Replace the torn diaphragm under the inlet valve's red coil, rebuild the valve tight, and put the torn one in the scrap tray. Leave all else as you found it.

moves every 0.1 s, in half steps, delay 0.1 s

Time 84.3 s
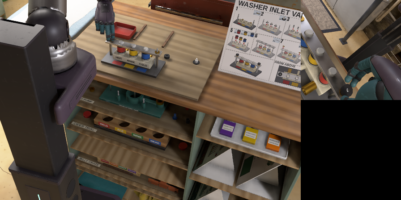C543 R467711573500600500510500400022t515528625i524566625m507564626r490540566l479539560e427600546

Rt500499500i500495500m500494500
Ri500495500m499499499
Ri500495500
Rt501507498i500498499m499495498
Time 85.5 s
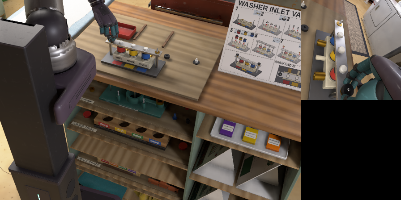C543 R467712573500600500569500428016t516529624i524560625m507560625r490540560l479540555e418595542

R503498500500348497500t502527490i498489495m499486493r500501497l500501498
R500498500501348498500t502530489i498488496m499485493l500501498
R500498500500348500500t503530488i498489496
R498498499500354500500r500501499l500501499
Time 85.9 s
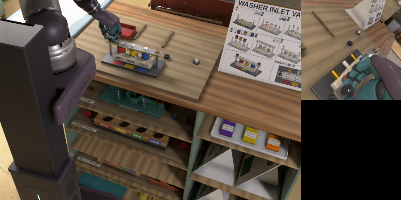C543 R467712574501600500600499502015t514529624i524558624m506559625r490541557l478541552e408587534

R496500495499360502500i497490496l500501499e402566492
R496498495499360502500e423584513
R498498496500356500500r500501499
R500498497503352500500
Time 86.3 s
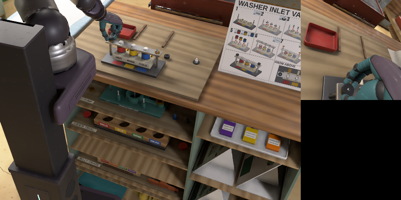C543 R467712574499600499569501572015t516530624i524560625m506559625r490541557l478542551e396593531

R500498497503348500500
R500498497503348500500e587566571
R500498497502348501500
R501498496500348503500e596560558
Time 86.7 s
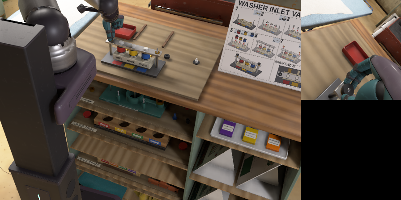C543 R467712574502600499484501599015t515530624i524560625m506559625r490542556l478542551e404608543

R501498496500348503500
R501498496500348503500e575564540
R501498496500348503500
R502498494498348503500
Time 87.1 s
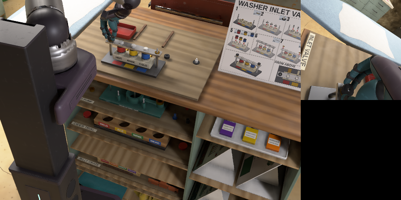C543 R467712574502600500423501563015t516530624i524560625m506559625r490542556l478542551e414614549

R502498494498348503500e541532515
R502498494498348503500e534508508
R501498496499348502500t501528489m499485492r499501500
R502498497500348500500
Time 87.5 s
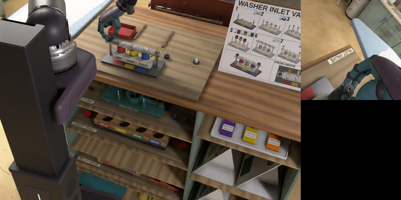C543 R466712574500600500403500475015t515530624i524560625m506559625r490542556l478542551e421620552

R502498497500348500500
R502498497498348499500
R502498497498348499500
R501498498498348499500
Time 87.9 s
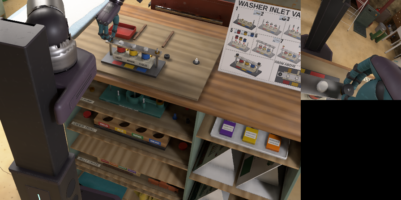C543 R467712573500600501444501417015t515530624i523560625m505559625r490543556l478542551e416623552

R501498498498346499500e387518462
R501498498498346499500
R501498498498348499500t501526491i498489496m500486494
R501498498498368499500t500512497i499495499m500494498
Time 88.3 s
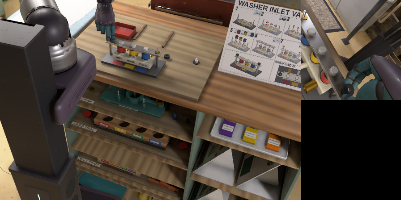C543 R467712573500600501533501406015t515530624i524560625m505559625r490543556l478542551e395625544

R501498498498398499500t500499500i500501500m500501500e419490448
R500498497498450499500t500497500i500502500m500502500
R501498498501502498500t499496500i500504500m500504500
R501500498501558498500t499494500i500507500m500509500r500499502l500499501
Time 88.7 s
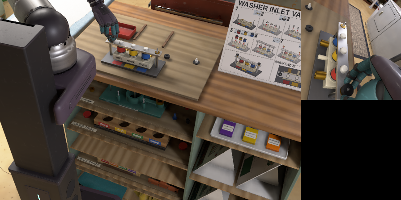C543 R467711573500600499566500425021t516527624i524563625m505562625r490543556l478542551e386624538

R501500498503602500500t499496500i500508500m501509500r500499504l501498505
R502500497500632500500t500499500i500505500m501505500l500499504
R502498497500646500500i500501500r500499506l501498504
R502498497499650502500l501498503
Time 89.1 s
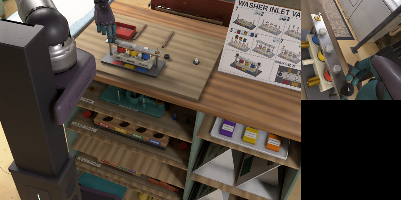C543 R467712574501600500521500402032t515523624i524570625m506570625r490542560l478540555e395626544

R502496497500652503500r500499504l501499503
R501496498500654503500r500499503e609472528
R500496497500654503500r500500502l500500501e601454517
R500496497500654503500l500500501
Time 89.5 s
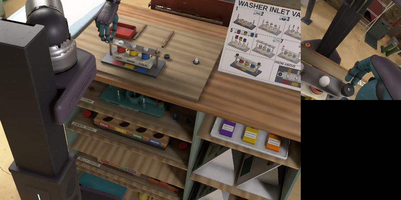C543 R467712574501600500444501417031t515524624i524569625m506569625r490540565l479539558e412625551

R501498498502654501500r500500501
R501498498502656501500
R501498498502656501500
R503496500503654502500e503446485
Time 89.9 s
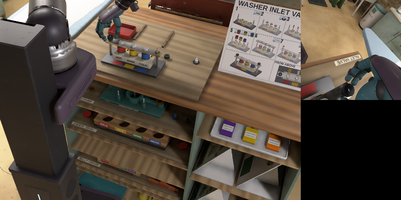C543 R467712574501600500400501496031t515524624i524569625m506569625r490540566l478539559e424615551

R501496498503654502500
R501498498502654501500
R502498497502654501500e448446469
R504498495502652501500
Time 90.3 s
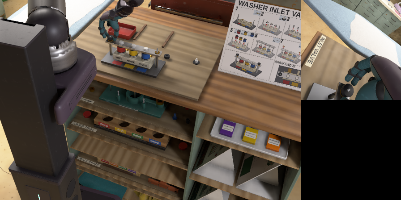C543 R467711574500600500430500571031t515524624i524569625m506569625r490540566l478539559e420606548

R502498494502652501500e415452457
R503498492500652500500
R503498492500654500500e398456440
R503498492500654500500e401456435
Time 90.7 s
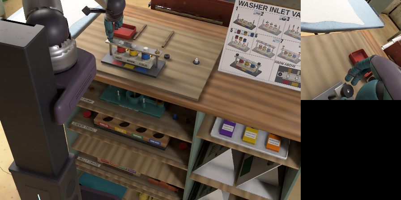C543 R467712574499600500505500600031t515524624i524569625m506569625r490540566l478539559e407598540

R502498491501654498500
R500498493501652498500
R500498493500652497500
R499498494498652499500
